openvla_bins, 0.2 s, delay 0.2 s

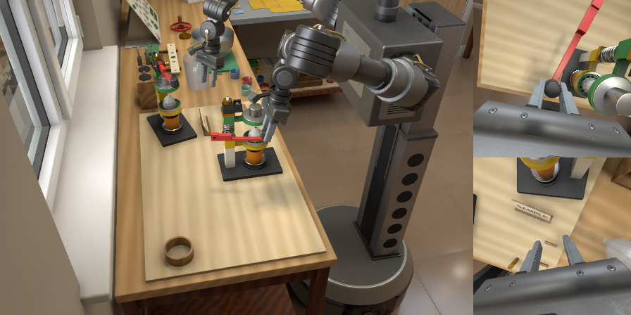R -111 -298 1762, -11 84 52, -71 -44 56, 42. L 90 -70 1365, -23 79 57, -20 -61 77, 27. Base. Camera 1046, -2 -77 -63

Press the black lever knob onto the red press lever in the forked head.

128 128 128 128 128 128 97 147 89 138 126 120 125 39 128 128 128
